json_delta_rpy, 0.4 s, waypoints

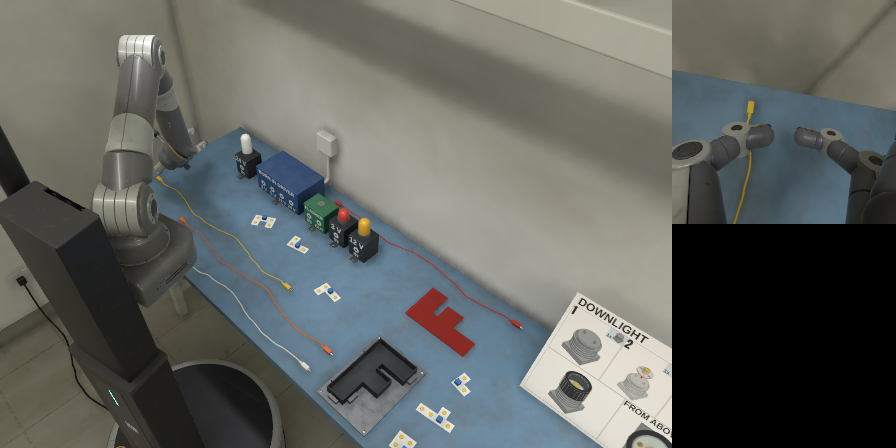R 551 458 118, 34 66 -67, 94 -22 26, 20, tips 0 -23 158, 30 125 157, 0 21 160, -30 125 157. Base. Camera -423 -861 1324, 59 38 -71, 54 -84 -1

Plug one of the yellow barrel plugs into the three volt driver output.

{"arm": {"position": {"x": -37.4, "y": 25.2, "z": -16.9}, "rotation": {"roll": 7.5, "pitch": 5.5, "yaw": 2.1}, "grip": 0.14, "thumb": {"thumb_x": 0.0, "thumb_y": -0.2, "thumb_z": -0.6}, "index": {"index_x": 0.0, "index_y": 0.5, "index_z": 0.1}, "middle": {"middle_x": 0.0, "middle_y": 0.2, "middle_z": 0.1}, "ring": {"ring_x": 0.0, "ring_y": 0.5, "ring_z": 0.1}}}
